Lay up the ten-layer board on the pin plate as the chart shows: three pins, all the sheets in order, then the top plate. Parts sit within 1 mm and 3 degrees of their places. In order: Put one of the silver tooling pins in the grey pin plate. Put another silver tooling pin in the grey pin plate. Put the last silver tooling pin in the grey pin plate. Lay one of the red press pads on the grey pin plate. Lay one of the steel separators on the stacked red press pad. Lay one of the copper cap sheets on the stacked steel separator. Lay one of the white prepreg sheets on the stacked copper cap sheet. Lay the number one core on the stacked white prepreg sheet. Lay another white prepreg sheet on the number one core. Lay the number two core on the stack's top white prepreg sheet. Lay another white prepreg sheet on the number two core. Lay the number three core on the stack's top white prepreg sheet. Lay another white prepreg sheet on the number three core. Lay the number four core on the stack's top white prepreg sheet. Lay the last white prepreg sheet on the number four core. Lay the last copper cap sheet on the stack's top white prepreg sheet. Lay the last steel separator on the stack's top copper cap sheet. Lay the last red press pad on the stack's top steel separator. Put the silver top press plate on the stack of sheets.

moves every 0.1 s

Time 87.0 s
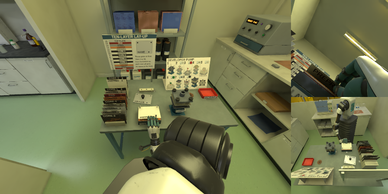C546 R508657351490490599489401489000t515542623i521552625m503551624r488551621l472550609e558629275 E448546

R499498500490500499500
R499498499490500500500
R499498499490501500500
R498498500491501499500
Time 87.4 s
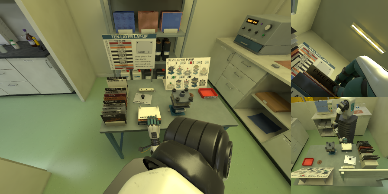C546 R508658351491505599488401504000t515541623i521552625m503551624r488551621l472550609e563627271 E448546

R498498500494500499500
hold
hold
Rt501525488i499483492m501495498r500499500
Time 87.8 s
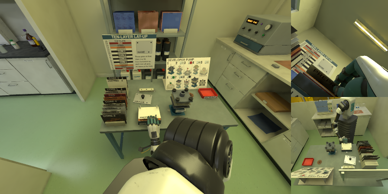C546 R508658351491508599488401507000t515541623i520552625m503551624r488550620l472550609e565626270 E448546

Rt500509497i500494498m500498499
Rt500499500i500501500m500501500r500501500l500501500
Rt500497500i500503500m500503500r500504500l500504500
Ri500504500m500504500
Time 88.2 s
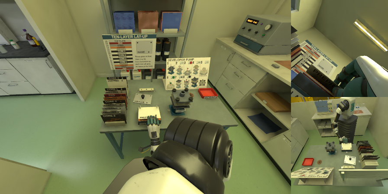C546 R508658351491508599488401507001t515538624i521554625m504553624r488553621l472552609e565626270 E448546

Rl500503500
hold
Rt500499500
R499499497t500498500
R500499482
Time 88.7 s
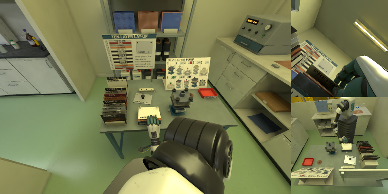C546 R508658351491508599488401507004t515538623i521557625m503556624r488554621l472554609e565626269 E448546

R501499468
R500499475
R499499490t500501500i500501500m500501500r500503500l500506500
Rt500500501m500502501
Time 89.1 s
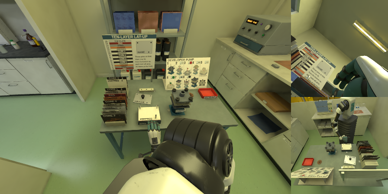C546 R509658342491508599488401507005t515536624i521557625m503556624r488555621l472555609e566625263 E448546

Rr500503501l500505500
hold
R499498500
Rt500499500 B498503505
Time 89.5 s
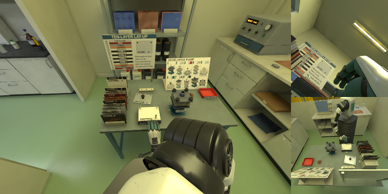C546 R509658342491508599488401507007t515536625i521558625m503557625r488558622l472560609e566625263 E448546

B491510518
B482519536
B474526550
B471529556
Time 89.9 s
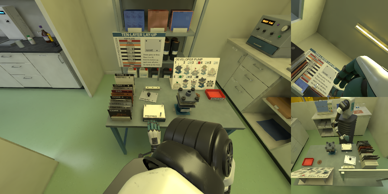C546 R509658341491509599488401507008t515535625i521558625m503557625r488558622l472560609e567625261 E448546

B472528553
B479522542
B488512524
hold
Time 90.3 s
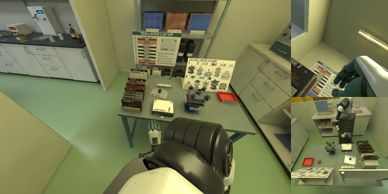C545 R509657344491508599488401507008t515535625i521558625m503557625r488558622l472560609e566625267 E448546

hold
hold
hold
hold
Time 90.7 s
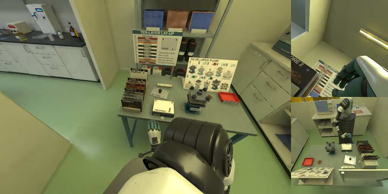C546 R509658342491509599488401507008t515535625i521558625m503557625r488558622l472560609e566625262 E448546

hold
hold
hold
hold
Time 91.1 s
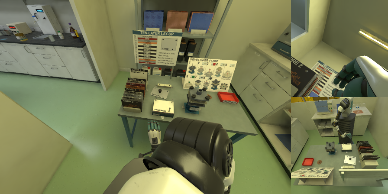C546 R509658342491508599488401507008t515535625i521558625m503557625r488558622l472560609e566625263 E448546

hold
R494490518498504501500
R490481537496508503500
R488477546495510503500r500501500
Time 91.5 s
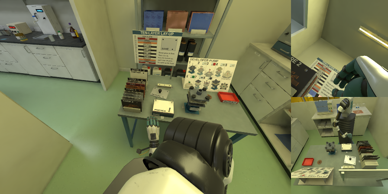C546 R507654350496511599491401511008t515535625i521558625m503557625r488558622l472560609e565626267 E448546

R489478545494510503500
R488476544494510503500
R488475543494509503500
R488474543493509503500
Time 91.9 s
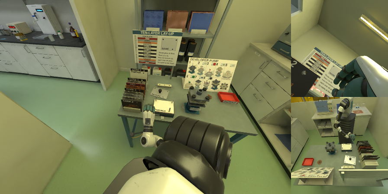C546 R504645369509520598497402520008t515535625i521558625m503557625r488559622l472560609e560628276 E448546

R487474543492509503500
R486473543492508503500
R485473543491507503500
R484474543489506504500
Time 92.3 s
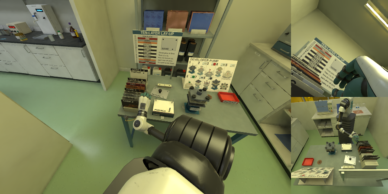C546 R499635388519532593505405532008t515535625i521558625m503557625r488559622l472560609e551630288 E448546

R484474542488504505500
R483475542487502505500
R482477543485501505500
R483480543484500505500
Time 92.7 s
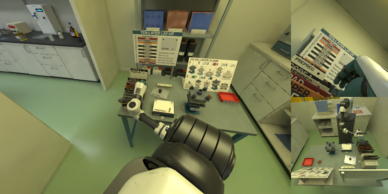C546 R492626406520551584514414550008t515535625i521558625m503557625r488559622l472560609e540628301 E448546

R484482542483500505500
R485485540483499504500
R486486537483498503500
R489491532483497502500
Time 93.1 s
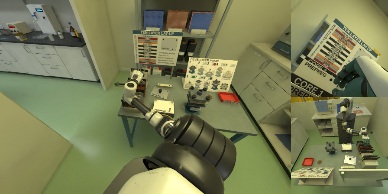C546 R486620423515572568518430569008t515535625i521558625m503557625r488559622l472560609e527622315 E448546

R491496526483496502500
R493504519483496503500
R496510511485496502500
R498508504491497501500
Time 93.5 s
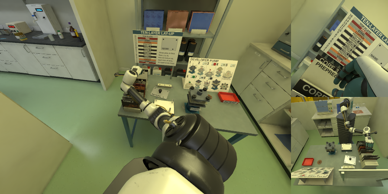C546 R482623431509586550515450585008t515535625i521558625m503557625r488559622l472560609e520615323 E448546

R500502500
hold
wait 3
R500498498
R501497497
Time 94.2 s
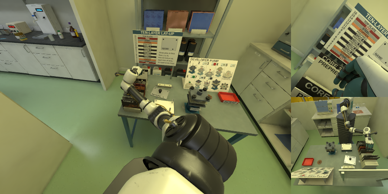C546 R482624432508588547514452587008t515535625i521558625m503557625r488559622l472560609e520615324 E448546

hold
hold
hold
R501503497
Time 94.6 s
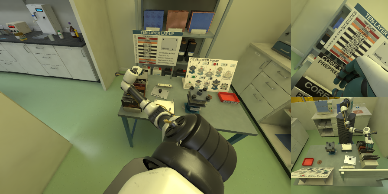C546 R483624431508588547514452587008t515535625i521558625m503557625r488559622l472560609e520615324 E448546

R502509497500501500500
R502511497
R500509498
R500507498
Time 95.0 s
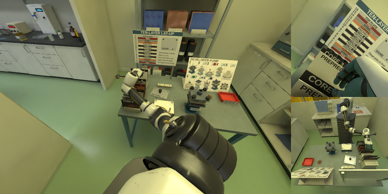C546 R483629431508588547515452587008t515535625i521558625m503557625r488559622l472560609e520616322 E448546

R500506498
R500505499
R500503499
hold
